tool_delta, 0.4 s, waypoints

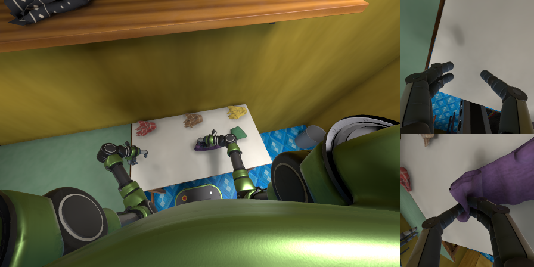R 6 879 364, -53 84 14, 81 55 -21, 1, tips 0 -12 146, 12 7 146, -12 6 147. L -384 840 244, 0 100 0, 85 0 53, 50, tips 0 34 145, 12 -33 146, -12 -33 146. Base. Head -11 63. Camera 945, 0 89 45, 100 0 0

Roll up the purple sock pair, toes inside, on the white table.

R512524481517488484499t500526485i500482491m500479489 L500500500500500500501t500500500i500500500m500500500 B500500500 E500500
